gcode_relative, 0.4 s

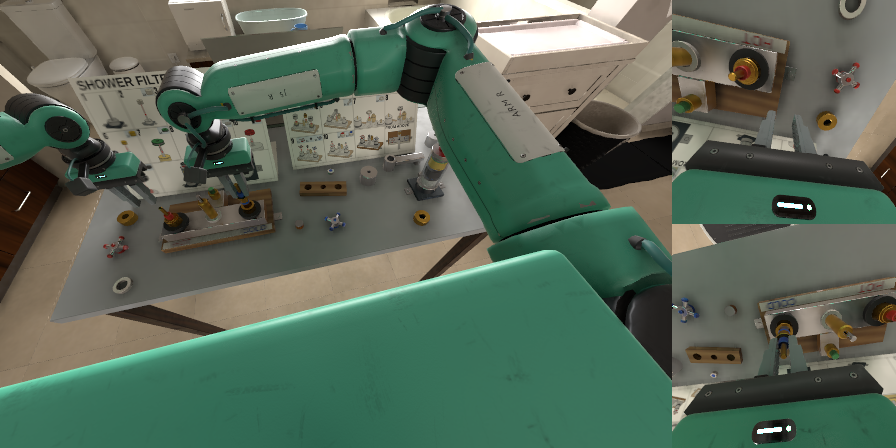R 504 120 130, 0 -1 -100, 1 100 -1, 15. L 562 359 95, 1 0 -100, 0 100 0, 26. Base. Camera 123 -14 526, 52 -13 -85, -24 -97 0

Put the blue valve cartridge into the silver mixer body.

T1 G91 G1 X1.8 Y-0.1 Z-8.5 A0.0 B0.0 C0.0 S0.3
